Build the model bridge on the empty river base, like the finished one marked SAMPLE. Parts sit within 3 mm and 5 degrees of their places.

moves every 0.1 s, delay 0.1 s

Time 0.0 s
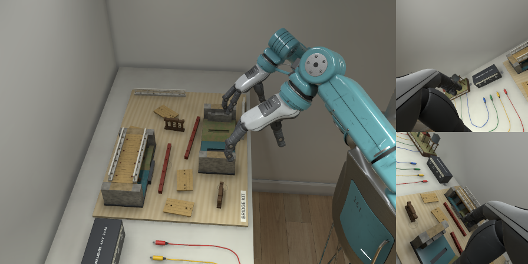C544 R534702491500600500404500474096t515488623i521606624m504606625e592699543 L529655401500600500596500526096t515512623i521394624m504394625e591637353

hold
R498503496t500506501i500494501m500494500
R495507489t500511501i500489501m500488500
R492514483500501500500t500511501i500487501m500488500
R490519479500503500500t500512500i500488500m500488500
R489523476500505500500t500512500i500489500m500488500
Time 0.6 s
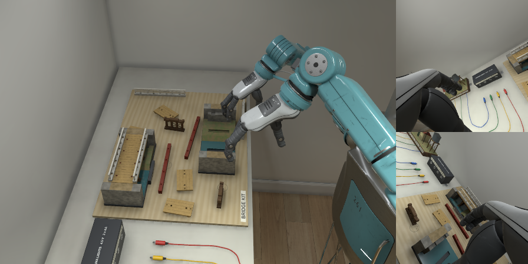C544 R532706486500600500403500475080t515499624i521593626m504594625e591697543 L529655401500600500596500527096t515512623i521394624m504394625e591637353

R488526474500508500500t500512500i500489500m500488500
R488528474500509500500t500512500i500489500m500488500
R488528474499510501500t500511500i500489500m500489500
R488527474499510501500t500502500i500498500m500499500
R488527474500510500500t501512499i500492499m500496499
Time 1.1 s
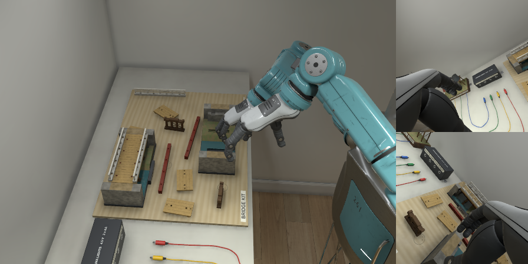C544 R526719474500600500401500488047t515515624i521577626m504578625e582690540 L529655401500600500596500527096t515512623i521394624m504394625e591637353

R488527474500510500500t500502500i500498500m500497500
R488528474499510500500t500501500i500498500m500499500
R488528474499510501500t500509498i500493499m500495499
R488528475500510501500t499500500i500501500m500499500
R489526477500508500500t500498500i500502500e468484468
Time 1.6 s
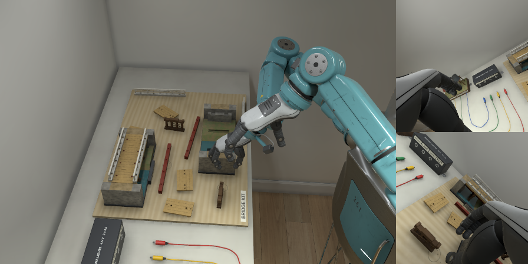C544 R519735459500600500400500508032t515525624i521569625m504573625e565681529 L529655401500600500596500526096t515512623i521394624m504394625e591637353

R491524479499505500500t500495501e475483471
R492519484499503501500e482487477
R494516489e487494483
R497511494
R499504497500500500500
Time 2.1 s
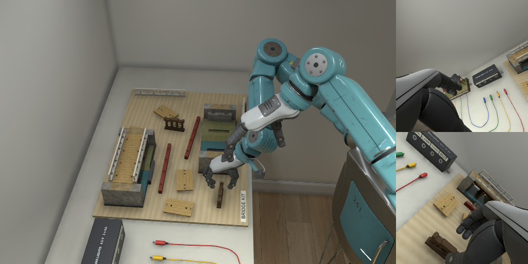C544 R515746450500600500401500515038t515520624i521573625m504573625e552674515 L529655401500600500596500526096t515512623i521394624m504394625e591637353

hold
hold
R500501501t500502500
R500506501t500506500i500495500m500495500
R501510501e498499497
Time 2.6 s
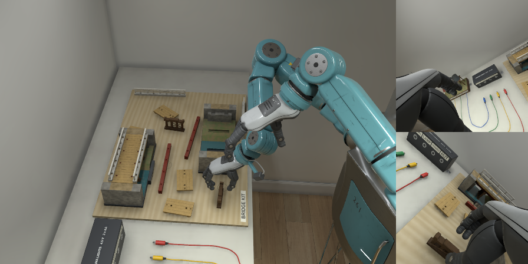C544 R515747450500600500401500515037t515521624i521573625m504573625e551674514 L529655401500600500596500526096t515512623i521394624m504394625e591637353

R500512500t500505500i500495500m500495500e497496496
R500512500t500504500i500495500m500495500e496499493
R500510500t500504500i500495500m500495500
R500505500t500504500i500495500m500495500
R500502500t500504500i500495500m500495500
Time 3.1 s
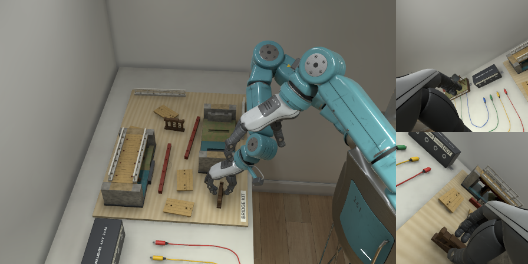C544 R515753450500600500401500515021t515529624i521565625m504565625e550674512 L528655401500600500596500527096t515512623i521394624m504394625e591637353

Rt500504500i500495500m500495500
Rt500504500i500495500m500495500
Rt500505500i500495500m500495500
Rt500505500i500495500m500495500
Rt500502499i500498499m500499499
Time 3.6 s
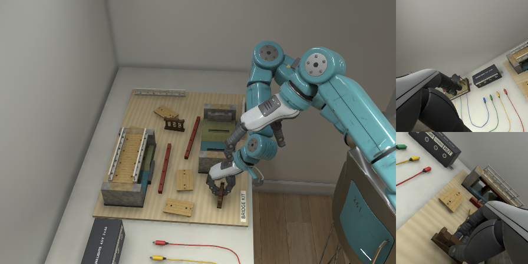C544 R515753450500600500401500515010t516534625i521558626m504558626e550674512 L529655401500600500596500526096t515512623i521394624m504394625e591637353

R500498500t500506498i500497499m500499499
R500489501t500509497i500495498m500498499
R500477502500499500500m500498499
R500464505500494500500i499494498m500496499
R500456510501487500500m500496498
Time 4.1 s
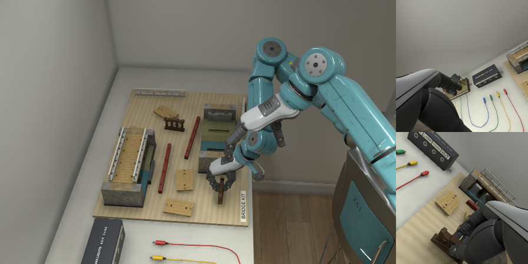C544 R515746450500600500401500514008t515534624i522557626m504558626e552672514 L529655401500600500596500526096t515512623i521394624m504394625e591637353

R501455518501479500500
R501459527502472500500
R502468536502468500500
R502478543502467500500
R502489547502466501500
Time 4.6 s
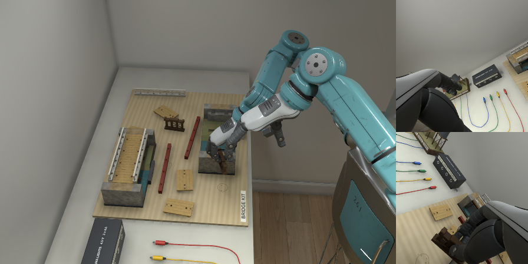C544 R516726464499600502405500469008t515534624i521557626m504557625e572677533 L529655401500600500596500526096t515512623i521394624m504394625e591637353

R501498549502466501500
R502505550503466501500
R502510550503466502500e519528504
R502512549502466502500e514519502
R502514549502467501500e505510500
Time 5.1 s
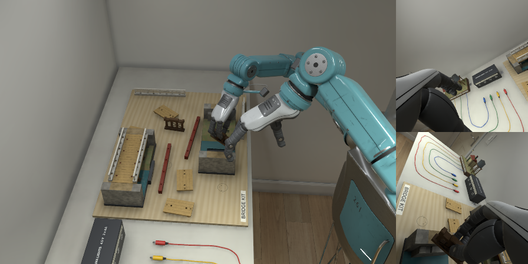C544 R516727490495600502440499420008t515534624i521557626m504557625e588702542 L529655401500600500596500526096t515512623i521394624m504394625e591637353

R502516549502467502500e500501500
R502518549502468502500
R502521546502474501500
R501523541502482501500
R501524530502490500500
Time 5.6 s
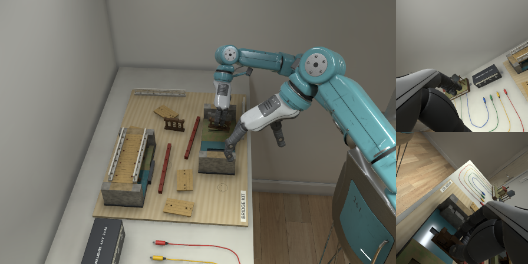C544 R517736514491600499488498401008t515534624i521557626m504557625e589703542 L529655401500600500596500526096t515512623i521394624m504394625e591637353

R501521517
R500513508
hold
hold
hold
R500504500500499499500
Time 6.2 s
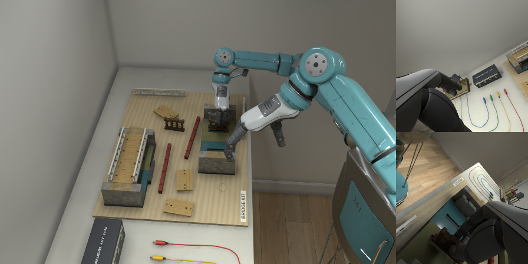C544 R517743521491600500494499400008t515534624i521557626m504557625e588703542 L529655401500600500596500526096t515512623i521394624m504394625e591637353

R500508500499498498500
R501508500
R501504500
R500503500499500497500
R498503500499500494500
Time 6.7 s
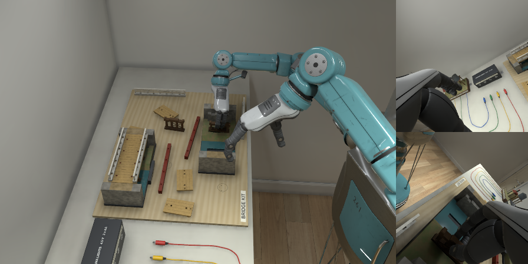C544 R517746521493600499496499400008t515534624i521557626m504557625e588702542 L529655401500600500596500526096t515512623i521394624m504394625e591637353

R497504500500500493500
R497504501500500495500
hold
hold
hold
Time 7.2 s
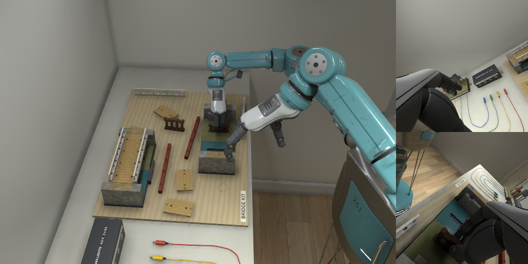C544 R517748521502600498495498400008t515534624i521557626m504557625e582695540 L529655401500600500596500526096t515512623i521394624m504394625e591637353

Rt501504499i500497499m500499500
R500499499t501500500i500499500m500499500
Rt500499500i500501500m500501500
Rt500499500i500502500m500502500
Rt500498500i500503500m500503500
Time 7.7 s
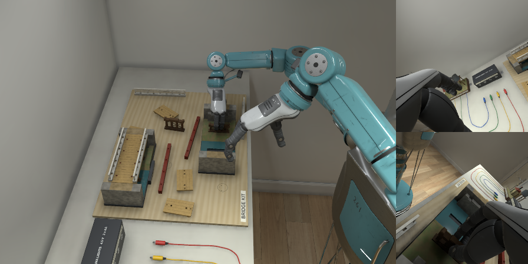C544 R517747521502600498495498400011t516532625i521558626m504558625e583695541 L529655401500600500596500526096t515512623i521394624m504394625e591637353

Rt500497500i500503500m500503500
Rt500493500i500508500m500508500
Rt500495500
hold
hold
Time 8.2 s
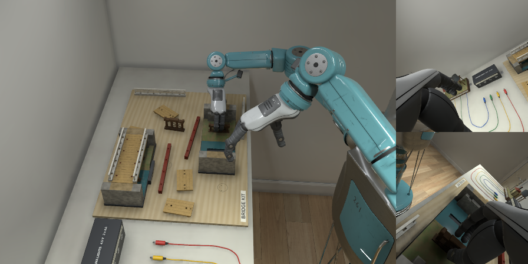C544 R517747521502600498495498400025t515527625i521566626m504566625e583695541 L529655401500600500596500526096t515512623i521394624m504394625e591637353

R492493502500501500500m500501500
R484487504500504500500t500494500i500506500m500506500
R479487505500514500500t500488500i500512500m500512500
R477492505500523500500t500484500i500516500m500515500
R478495505501528500500t500482500i500517500m500517500
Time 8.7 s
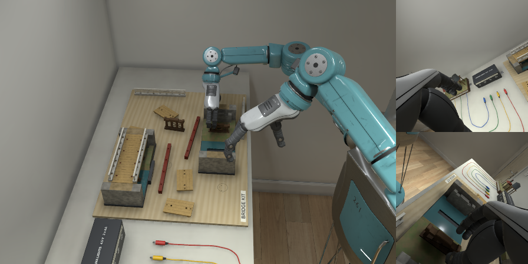C544 R510743523502600498482498402042t515519625i521576626m504576626e579690539 L528655401500600500596500527096t515512623i521394624m504394625e591637353

R481497505501529501500t500482500i500517500m500518500
R482498504501529501500t500484500i500517500m500518500
R482498504500529501500t500488499
R482498504500529500500t500493499
R482499504500529500500
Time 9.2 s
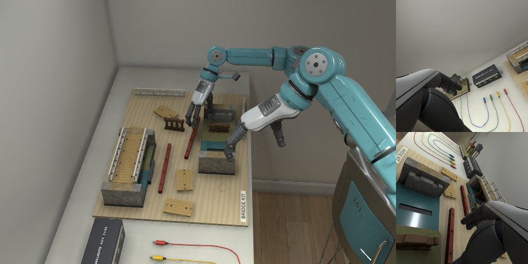C544 R500742525501600498435499424091t515494625i521601626m504600626e583695541 L529655401500600500596500526096t515512623i521394624m504394625e591637353

R482499504501529500500
R482499504501529501500
R482499504500529501500
R482500504500529500500
R482500504500529500500
